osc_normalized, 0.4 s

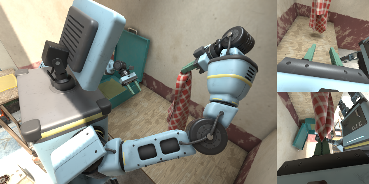R 458 -167 586, -21 62 -76, -88 -45 -12, 2. L 394 106 290, 7 -86 -51, -100 -8 0, 46. Base. Camera -10 -488 924, 43 61 -66, 83 -56 2

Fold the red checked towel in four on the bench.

[0.010, -0.009, 0.001, 0.086, -0.236, 0.309, 1.00, 0.032, -0.073, -0.111, -0.010, 0.000, 0.026, 0.16, 0.000, 0.000, 0.000]
